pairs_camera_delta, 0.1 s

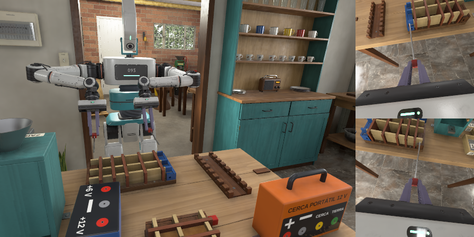R -401 72 1037, 16 95 -26, -94 7 -33, 19. L -147 51 1125, 16 95 -26, -94 7 -32, 19. Base. Camera 486, 4 -95 -31

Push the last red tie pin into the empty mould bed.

R: position x=+0 y=-1 z=+0 rotation rx=-0.1 ry=+0.0 rz=+0.0 grip=-19 | L: position x=-4 y=+3 z=-1 rotation rx=-0.1 ry=+0.1 rz=+0.2 grip=-19
